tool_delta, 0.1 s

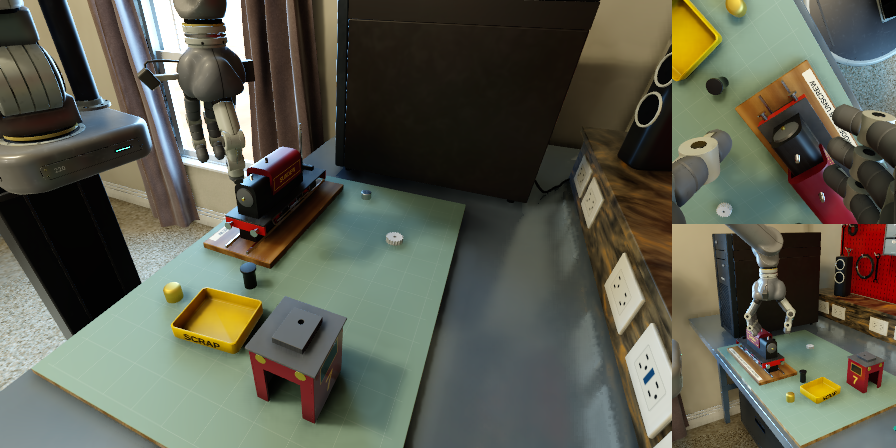R -188 246 576, 0 100 -1, -49 1 87, 84, tips 0 -58 176, 30 49 178, 0 49 178, -30 49 178. Base. Camera 456, 1 55 83, 100 -2 0

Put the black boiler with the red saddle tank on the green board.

R457526484499499469496t500505500i500496500m500496500r500496500 B500500500
